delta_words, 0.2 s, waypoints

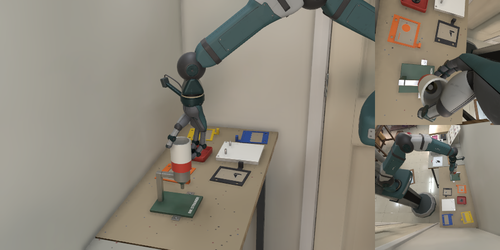R -38 558 1154, -49 80 -35, 65 60 47, 73, tips 16 3 125, 23 90 126, 6 90 125. Camera 743, -1 39 92, 100 4 0

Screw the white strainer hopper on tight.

R right 2 away 2 cw 1 close 14t500503500i500499500m500499500
